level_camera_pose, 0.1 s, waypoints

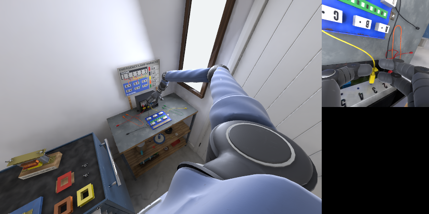R -114 735 848, -53 82 -22, -60 -55 -58, 11, tips 0 -18 159, 15 16 160, -15 16 160. Base. Head -41 41. Camera 1642, 0 67 75, 100 0 0
R472684462447582478440445442011t500500500i500500500m500500500 B500500500 E500500

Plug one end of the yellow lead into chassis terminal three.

R471683461447582478440445442011m500499500 E504500
